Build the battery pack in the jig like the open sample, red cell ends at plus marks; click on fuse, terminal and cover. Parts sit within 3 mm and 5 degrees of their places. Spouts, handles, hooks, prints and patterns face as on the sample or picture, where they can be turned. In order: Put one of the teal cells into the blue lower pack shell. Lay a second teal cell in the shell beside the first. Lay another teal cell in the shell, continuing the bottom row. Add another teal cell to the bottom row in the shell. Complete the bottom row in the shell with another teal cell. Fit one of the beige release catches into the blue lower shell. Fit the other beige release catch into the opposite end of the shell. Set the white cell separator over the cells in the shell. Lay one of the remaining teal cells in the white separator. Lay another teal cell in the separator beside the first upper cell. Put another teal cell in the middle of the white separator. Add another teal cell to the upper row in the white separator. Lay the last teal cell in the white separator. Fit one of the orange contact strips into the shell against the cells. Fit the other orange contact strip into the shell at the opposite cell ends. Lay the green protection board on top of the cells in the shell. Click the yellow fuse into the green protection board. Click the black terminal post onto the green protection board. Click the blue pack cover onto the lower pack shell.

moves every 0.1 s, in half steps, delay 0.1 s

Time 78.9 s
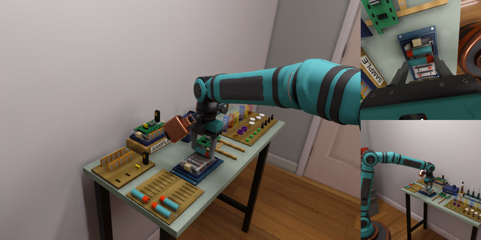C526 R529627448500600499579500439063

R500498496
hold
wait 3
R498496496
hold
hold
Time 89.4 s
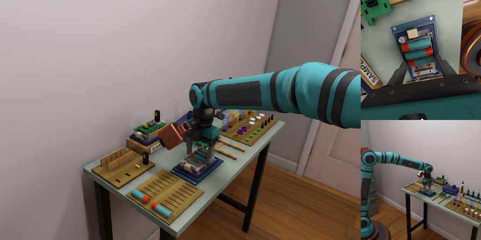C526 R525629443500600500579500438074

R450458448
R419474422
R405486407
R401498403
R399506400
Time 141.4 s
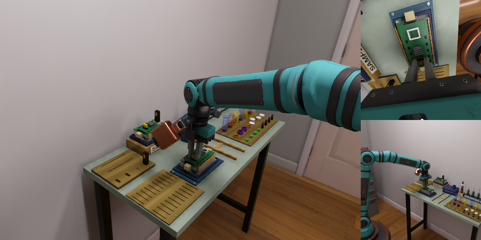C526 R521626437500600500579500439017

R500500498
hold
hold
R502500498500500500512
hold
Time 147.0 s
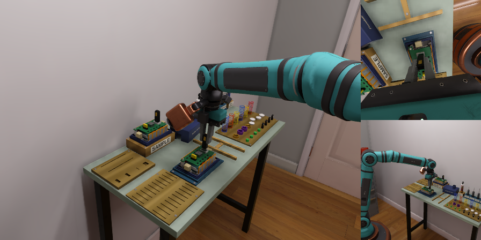C526 R531617450500600500579500439016

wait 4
R498498496
hold
hold
hold
R500498498500500498500
R500502498502500496500
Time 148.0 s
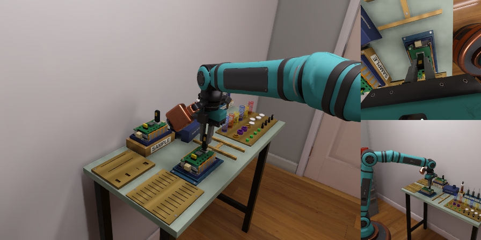C526 R531618450500600500579500439016

R500506500
R500508498
R500510498500500500500
R500514498
R500520498
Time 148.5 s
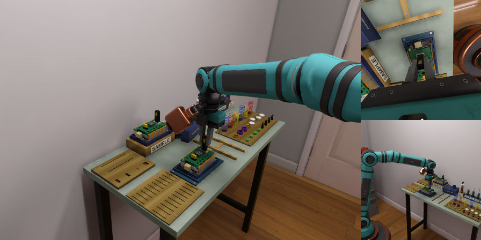C526 R530620450501600500579499439016

R500524498
R500528498
R500536498
R500538498
hold
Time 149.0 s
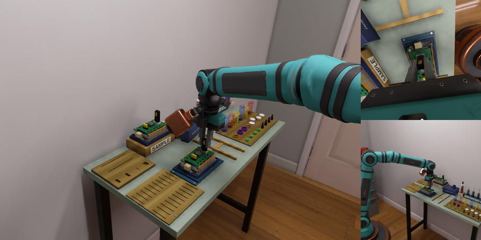C526 R531621450501600501579500439016

hold
hold
hold
R500538498
R500542498
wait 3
R500522498
R500504498
R500496498
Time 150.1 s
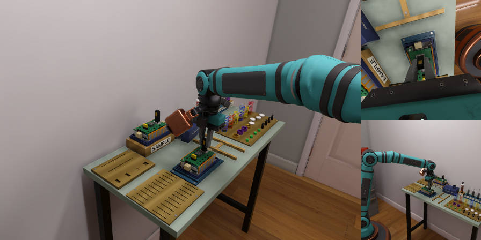C526 R530621450501600500579500439016

R500494498
hold
R500494498
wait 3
R500498498
hold
R500500498
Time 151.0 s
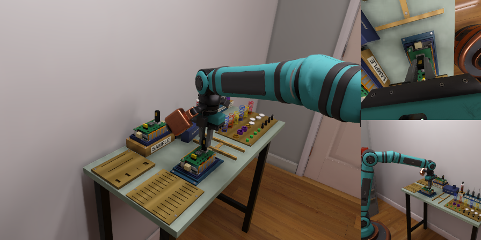C526 R530621450501600500579499439016

hold
hold
hold
R500498498500500498526
hold
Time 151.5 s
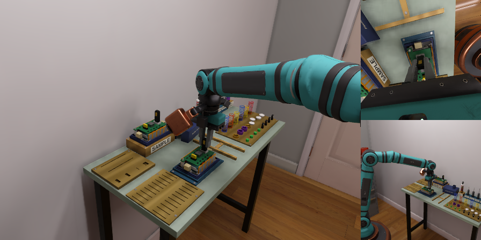C526 R531621450501600500579499439027

hold
R500496496502500500500
R500492496
R500474496
R500452498
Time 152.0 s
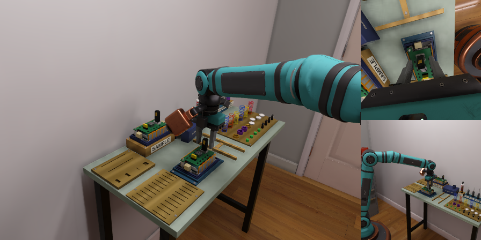C526 R530620450501600500579499439042

R500418502
R499404512
R492424552500496500500
R485460591500494500500
R481496623498492500500
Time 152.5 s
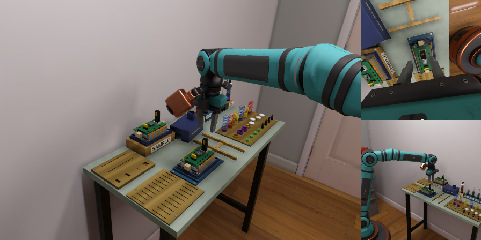C526 R529605457501600501580500440042

R478510633500492500500
R480514633500490502500
R480516631502490502500
R480518631500490500500
R479520629500492500500
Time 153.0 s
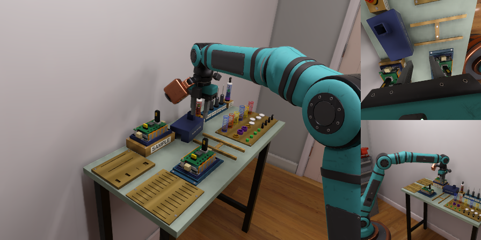C526 R525608486500600500584500446042

R479522627500492500500
R481524619502492502500
R487526595
R491524568502494500500
R494514534
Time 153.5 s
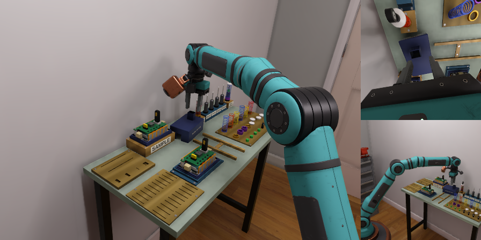C526 R522614510500600499587500450042

hold
R498498500
R500498498
hold
hold
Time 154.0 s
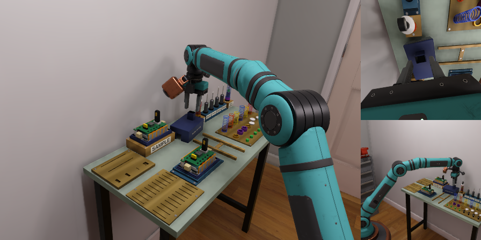C526 R521615512500600500587500451042

R500498498
R500508498
R498520498500502500500
R498532498
R498534498
R500530498
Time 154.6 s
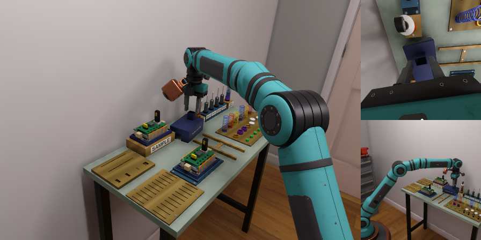C526 R521619512500600500587500451042

R500524496
R500514496
hold
R500498498
hold
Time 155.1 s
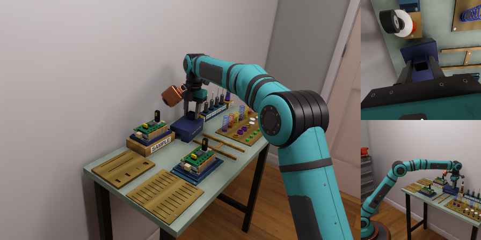C526 R521624512500600500587500451042

hold
hold
R500496498500500500484
hold
hold
hold
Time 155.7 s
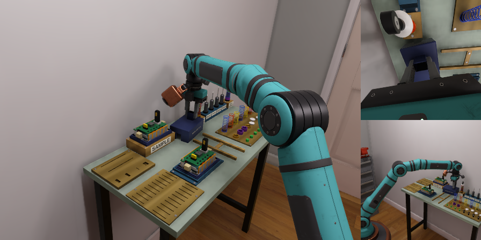C526 R521624512500600500587500451030

R500494496
R500478496500500500496
R500456496
R500424498
R500402496
R500390494
R501386490
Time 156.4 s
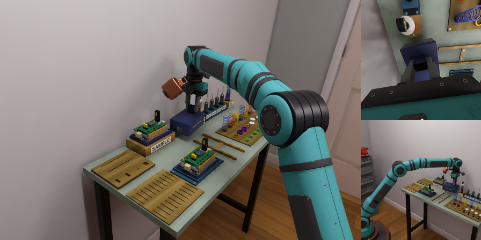C526 R521611512500600500587500451030

R501386486
R504388478
R505394464500502500500
R508402448500504500500
R511428427500506500500
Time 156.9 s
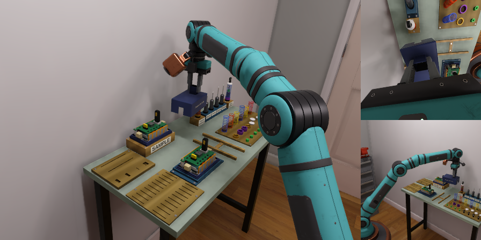C526 R522588508500600500587500450030

R515456409500506500500
R516482395500506500500
R516496389500506500500
R516504389500506500500
R518506389500506500500
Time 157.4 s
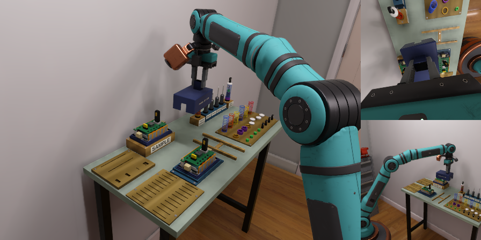C526 R525582488500600500584500446030

R516510389500506502500
R516516391500508502500
R516528393
R515538399498506500500
R515554407498506500500
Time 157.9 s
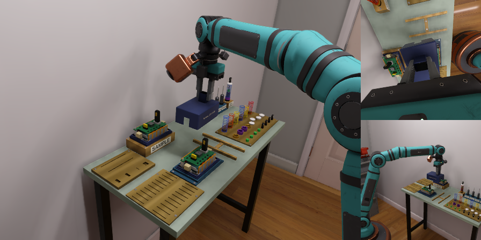C526 R528586465500600501582501442030

R512566419
R509582436498504500500
R505590454
R504584474500502500500
R501568488
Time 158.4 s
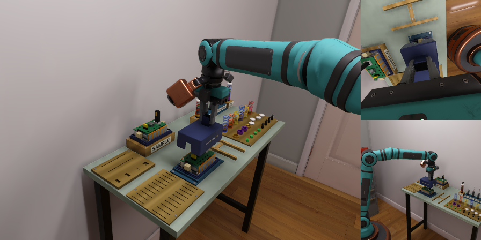C526 R530603451500600500580500440030

R500538494
R500516496
hold
hold
hold
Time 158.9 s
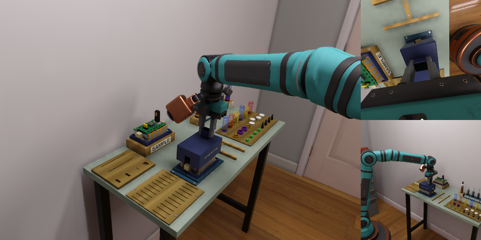C526 R531610450500600500580500439030

R500500500
R500502500500502500500
R500508498
R500512498
R500518496
R500524498
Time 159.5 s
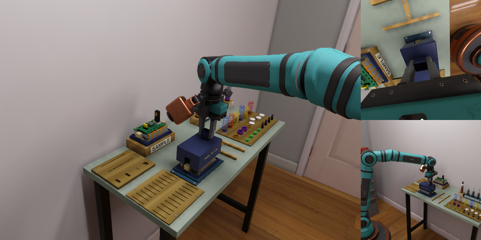C526 R531612450500600500579500439030

R500528496
R500526498
R500522498
R500514498
R500508496
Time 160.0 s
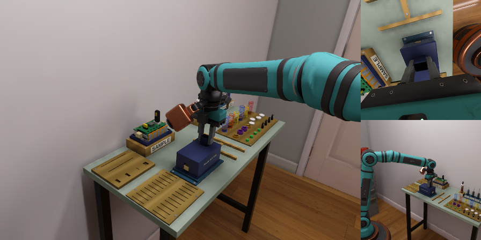C526 R531619450500600500579500439030

hold
hold
R500498498500500500500
hold
R500498498500500500512
hold
